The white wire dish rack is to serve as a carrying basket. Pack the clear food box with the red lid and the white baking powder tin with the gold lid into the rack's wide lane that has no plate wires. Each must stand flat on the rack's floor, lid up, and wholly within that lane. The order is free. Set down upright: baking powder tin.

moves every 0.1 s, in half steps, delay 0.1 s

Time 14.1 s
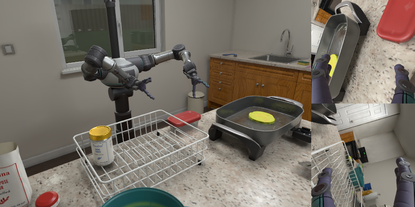C521 R496574486562495422485401495083t500450596i508550597m492549597e430536503 L559590518525559424441572537083t500550596i508451597m492451597e539549605

R551566527476492516500 L498494430501512466500
R543554524482494513500 L496494436502512468500
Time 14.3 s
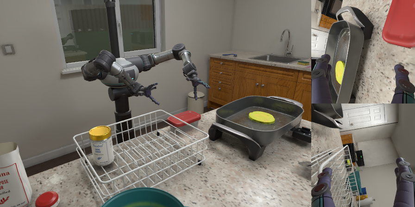C521 R502582489565491424491400504083t500450596i508550597m492549597e439542505 L559589510529557423452578541083t500550596i508451597m492451597e539547597

R525532515490496507500 L496494460502508481500
hold
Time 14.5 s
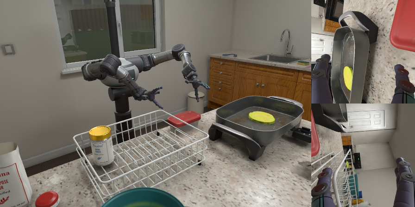C521 R506587492567490426495401510083t500450596i508550597m492549597e445548508 L559588504531555422463582543083t500550596i508451597m492451597e538547590

hold
hold
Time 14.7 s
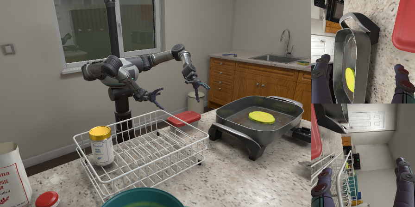C521 R506588492567489427495401510083t500450596i508550597m492549597e446549509 L559588503531555422464583543083t500550596i508451597m492451597e537547588

hold
L500500500
R499498498
hold
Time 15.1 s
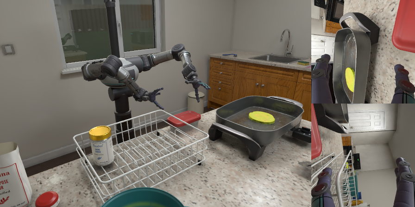C521 R506588492567489427495401510083t500450596i508550597m492549597e446549508 L559588503531555422463582543083t500550596i508451597m492451597e537547588

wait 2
Lt500501499i500499499m500499499
Lt500508496i500492496m500492496
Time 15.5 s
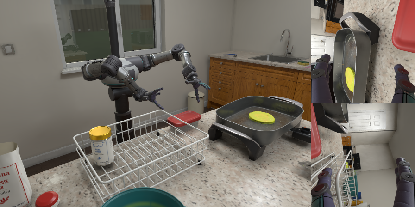C521 R506588492567489427495401510083t500450596i508550597m492549597e446549508 L559588503531555422463582543083t500550596i508451597m492451597e537547588

Lt500516490i500484490m500484490
Lt500520485i500479485m500479485
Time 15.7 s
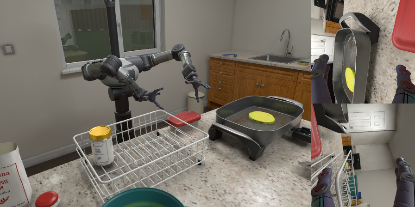C521 R506588492567489427495401510083t500450596i508550597m492549597e446549508 L559588503531555422463582543083t500554594i508447595m492447595e537547588

Lt500516486i500483486m500483486
hold
